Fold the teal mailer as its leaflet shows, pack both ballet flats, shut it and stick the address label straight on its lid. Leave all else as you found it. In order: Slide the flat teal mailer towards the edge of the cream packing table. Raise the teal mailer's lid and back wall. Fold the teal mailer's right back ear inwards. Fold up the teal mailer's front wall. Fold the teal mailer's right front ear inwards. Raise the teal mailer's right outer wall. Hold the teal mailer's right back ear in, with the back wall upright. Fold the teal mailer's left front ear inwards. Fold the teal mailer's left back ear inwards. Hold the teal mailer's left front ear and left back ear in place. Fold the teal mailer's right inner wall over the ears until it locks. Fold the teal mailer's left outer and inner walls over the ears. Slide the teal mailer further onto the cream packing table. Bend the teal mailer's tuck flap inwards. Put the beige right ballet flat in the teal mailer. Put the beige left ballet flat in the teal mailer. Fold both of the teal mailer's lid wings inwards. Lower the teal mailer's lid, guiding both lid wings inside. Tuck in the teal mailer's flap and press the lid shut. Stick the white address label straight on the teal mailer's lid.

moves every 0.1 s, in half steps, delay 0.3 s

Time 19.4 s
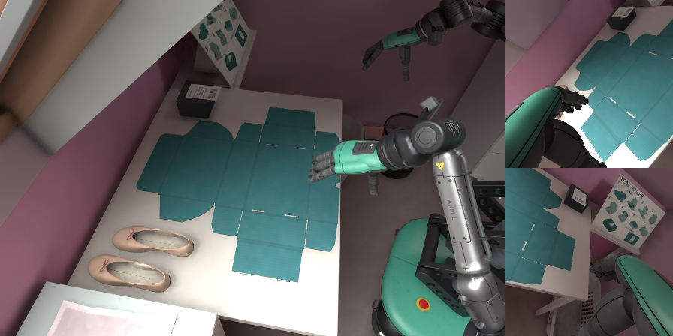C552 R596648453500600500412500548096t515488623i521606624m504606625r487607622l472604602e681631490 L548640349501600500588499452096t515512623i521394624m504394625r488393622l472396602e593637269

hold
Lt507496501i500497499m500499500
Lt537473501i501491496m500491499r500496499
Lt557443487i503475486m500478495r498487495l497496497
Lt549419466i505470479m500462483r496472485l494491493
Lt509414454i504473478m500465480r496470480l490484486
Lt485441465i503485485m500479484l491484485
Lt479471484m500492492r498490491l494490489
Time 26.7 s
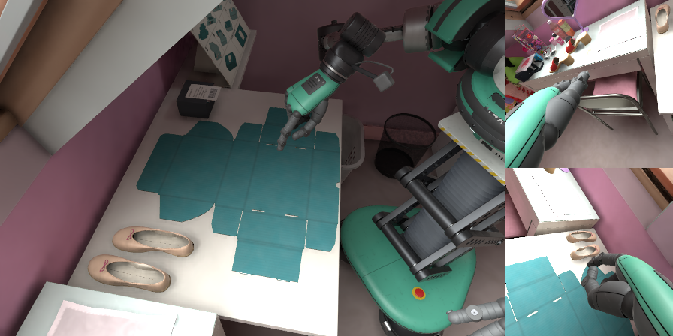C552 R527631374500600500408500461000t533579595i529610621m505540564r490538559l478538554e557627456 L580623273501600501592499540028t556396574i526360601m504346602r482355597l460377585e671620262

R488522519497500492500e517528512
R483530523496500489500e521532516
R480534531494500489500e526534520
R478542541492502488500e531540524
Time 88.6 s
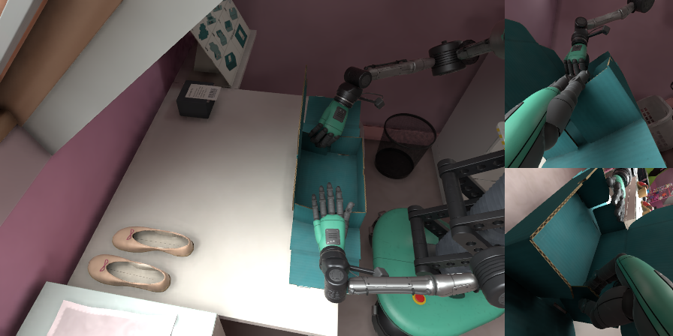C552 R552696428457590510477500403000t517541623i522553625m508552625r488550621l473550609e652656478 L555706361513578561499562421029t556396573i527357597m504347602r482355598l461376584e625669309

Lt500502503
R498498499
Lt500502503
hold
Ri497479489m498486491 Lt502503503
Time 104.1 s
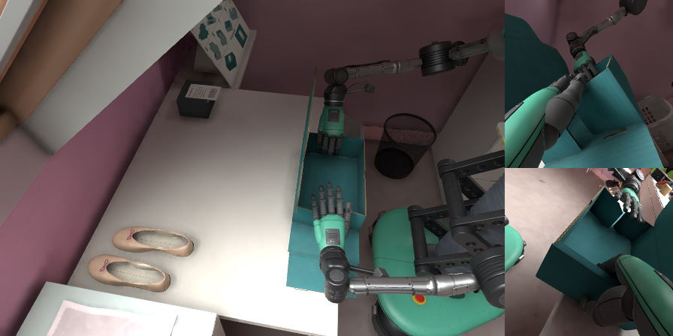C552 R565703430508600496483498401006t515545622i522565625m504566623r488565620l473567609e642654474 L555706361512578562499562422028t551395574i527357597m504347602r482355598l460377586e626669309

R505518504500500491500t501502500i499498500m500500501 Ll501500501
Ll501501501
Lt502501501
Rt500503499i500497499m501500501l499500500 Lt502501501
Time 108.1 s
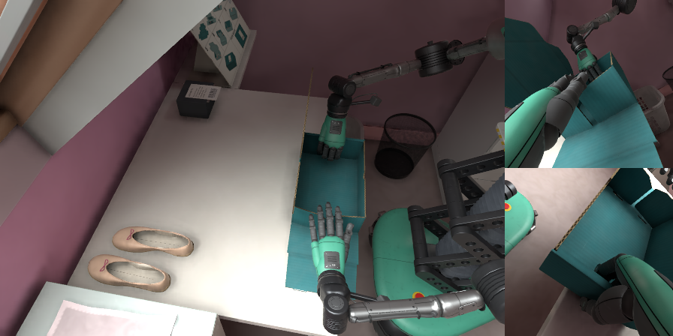C552 R565706428504597525482525405006t516545623i521565625m504566625r488566621l472564609e639653473 L550704340509584554495554416029t555396575i527357597m504347602r482355598l460377585e621664300

L509518591492500503500t500500499
L507506599t501500500i500501501
L505502594m501500500
L504502587i500499500
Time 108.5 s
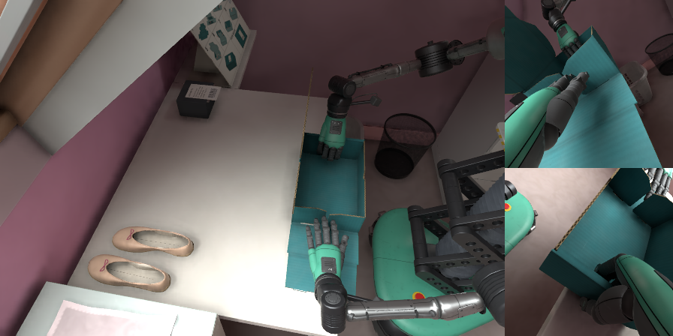C552 R565706428504597525482525405006t516545623i521565625m504566625r488566621l472564609e639653473 L549714341505592538491538408029t554396575i527357597m504347602r482355598l460377585e621664300

L508500573
L532498538
L552492501503500497500l500500499
L537466466513498490500i500501500
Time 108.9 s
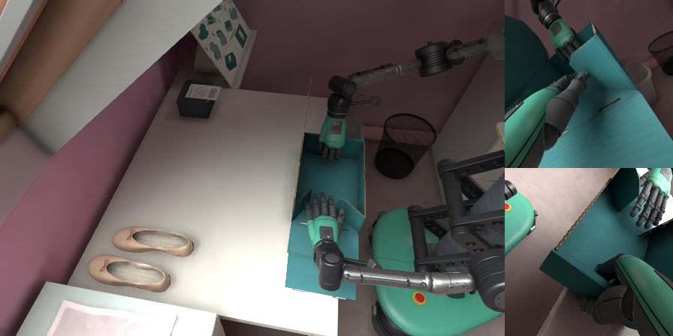C552 R565706428504597525483525405006t516545623i521565625m504566625r488566621l472564609e639653473 L550715361504593537491537408029t555396574i527357597m505347602r482355598l460377586e623667308

L505440448522496484500
L487438449524498484500t501500500
L486452461521498487500
L493474480t501500500l500500501
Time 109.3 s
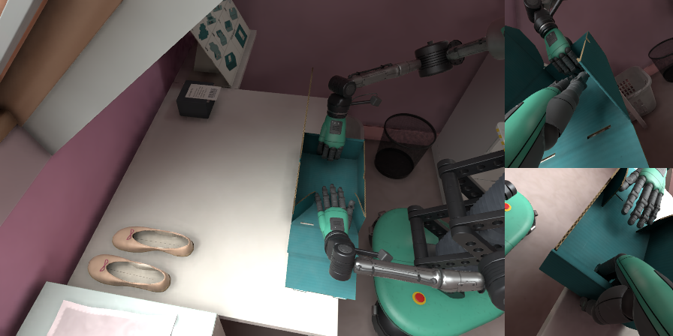C552 R565706428504597525482525405006t516545623i521565625m504566625r488566621l472564609e639653473 L558711363506591541493541409029t555396575i527357597m505347602r482355598l461378585e630670307

Lt501500500
L498498499t499500500
hold
hold
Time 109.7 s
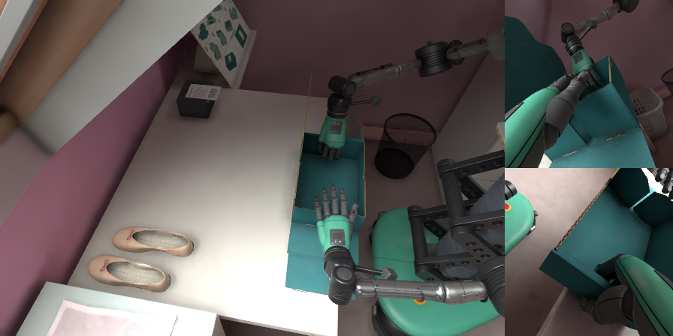C552 R564706428504597525482525405006t516545623i521565625m504566625r488566621l472564609e639653473 L556700355513584553499554416029t556396574i527357597m505347602r482355598l460377585e627668304

hold
hold
hold
L518498484502488501500
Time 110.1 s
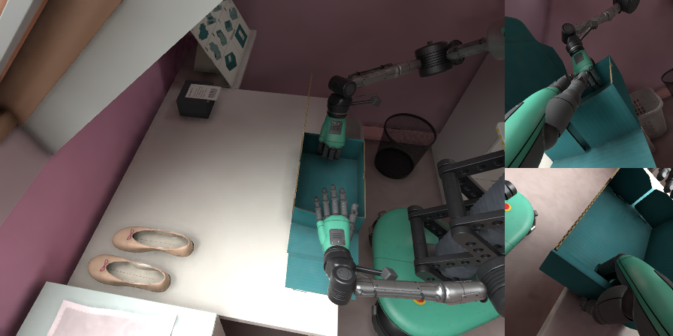C552 R565706428504597525482525405006t516545623i521565625m504566625r488566621l472564609e639653473 L556700355513584553499554416029t555396574i527357597m505347602r482355598l460377586e627668304

Rt503513494r500498500 L539494465501474503500
L562492448499462506500
L575488437500454509500
L582486431502448510500
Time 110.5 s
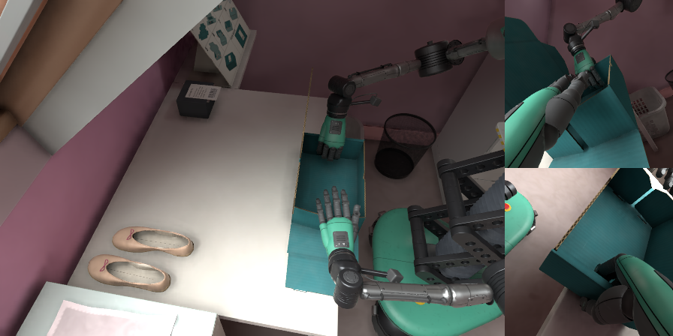C552 R564706428505597525483525405006t516545623i521565625m504566625r488566621l472564609e639653473 L558700353509583554504554416029t555396574i527357597m505347602r482355598l460377586e630669303

L582488431502446510500e668480514
L580500436502446510500e662458509
L576516446503448508500e651438509
L568546464507448509500e626438526
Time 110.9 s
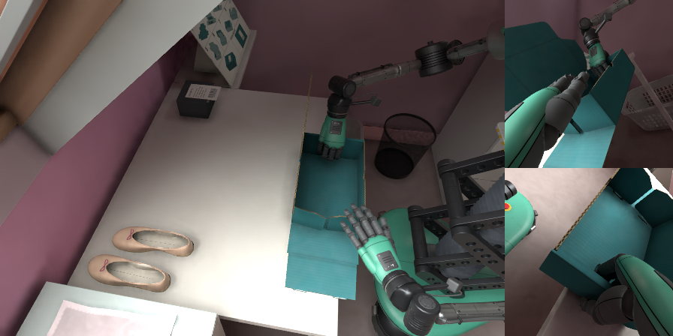C552 R565706428504597525483525405006t516545623i521565625m504566625r487565622l472564609e639653473 L573697338484583553530555422029t555396574i527357597m505347602r482355598l460377586e662671299

L559574480509448510500e598448551
L552596490509448510500e565468567
L544606495507452509500e534486567
L525616502504464506500e499510539
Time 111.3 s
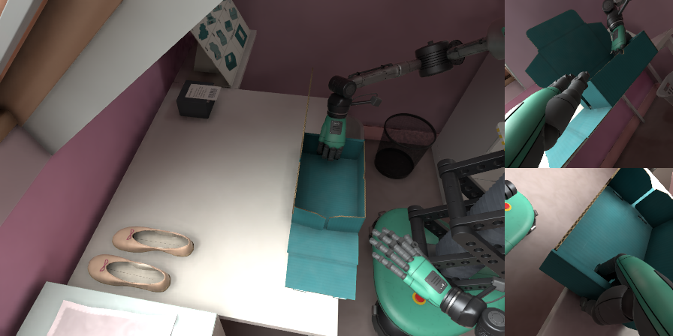C552 R565706428504597525483525405006t516545623i521565625m504566625r487565622l472564609e639653473 L588703328458579544554561442029t555396574i527357597m505347602r482355598l460377586e694660303

Rr500497499 L500614511501478503500e468528504
L466586518500490500500e450536479
L440548522e445536481
L431512523498502499500e451530483
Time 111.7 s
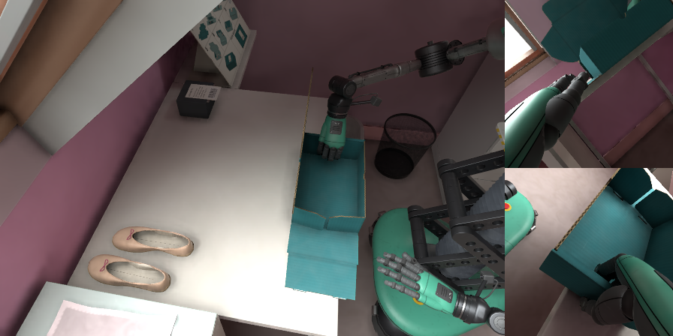C552 R565706428504597525483525405006t516545623i521565625m504566625r487565622l472564609e639653473 L595726327441574532565567464029t555396574i527357597m505347602r482355598l460377586e702657316

L436486518498508499500e461518468
L455460498497526497500
L476440479496544494500
L484438476494552493500m499499500e449472380
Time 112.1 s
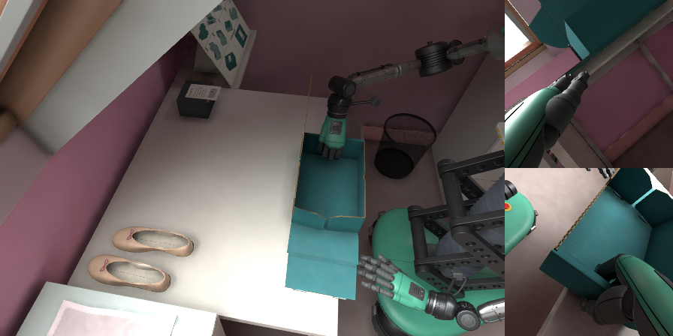C552 R565706428504597525483525405006t516545623i521565625m504566625r487565621l472564609e639653473 L583735332441574531566567465029t555396574i527357597m505347602r482355598l460377586e691665312

L481444483494554493500i500501501e434470395
L479448489492554494500m500498497
L479450493490554493500m501499498
L478450501488554493500i501498498m502497496
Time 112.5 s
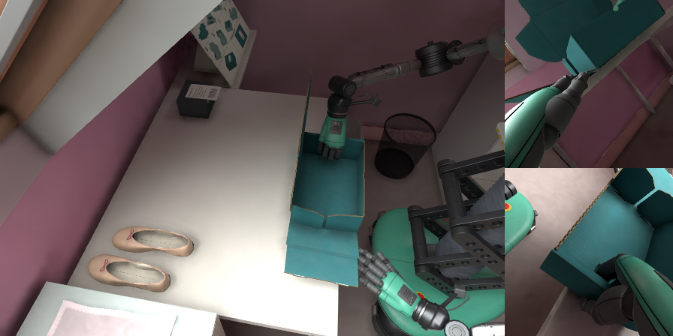C552 R564706428504597525483525405006t516545623i521566625m504566625r487565621l472564609e639653473 L578724329457578545554562443027t555396574i526359599m504349605r482355598l460377586e682662290

L479448513483550493500i500497497m503495494
L484452528481540494500i500497497
L489460535481530494500i500498498m503493491
L497476523488516497500i500499499m503494491e462478482
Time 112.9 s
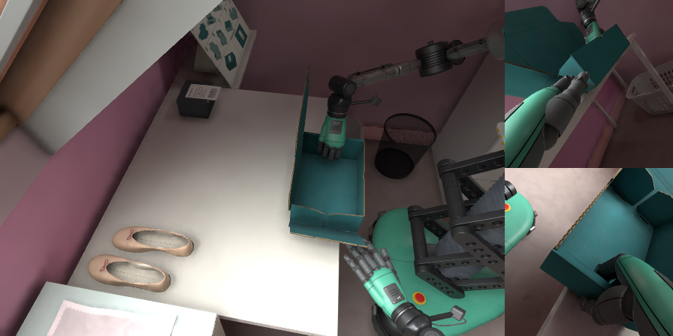C552 R564706428504597524483525405006t516545623i521566625m504566625r487565621l472564609e639653473 L574714328481584550529554421026t555396574i527359599m502352609r482355598l460377586e664655273

Lm502494492
L501498503m502494491
Lm502494490
L498500499m502494490
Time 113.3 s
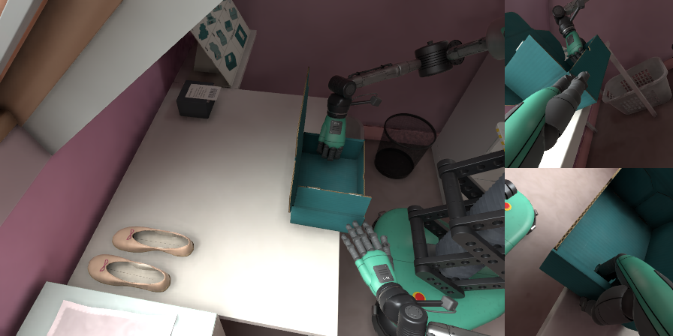C552 R564706428504597525483526405006t516545623i521565625m504566625r487565621l472564609e639653473 L572707333493590542515543411028t555396574i527357597m504350606r482355598l460377586e651648266

L494504478498496499500m502494490
L490506448494492499500m502494490
L483500419490490498500m501498496
L478492399486492498500m500500499
